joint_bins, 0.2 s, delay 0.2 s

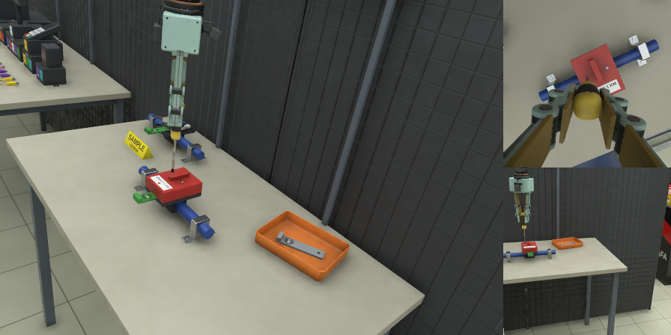R joints 10 43 76 0 62 15, 925 -162 269, 0 0 -100, -43 -90 0, 32. Torso joints 157. Base. Camera 526 -1027 651, 54 70 -47, 83 -53 16

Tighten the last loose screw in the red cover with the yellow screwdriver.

128 128 127 128 129 190 33 128 128 128 128
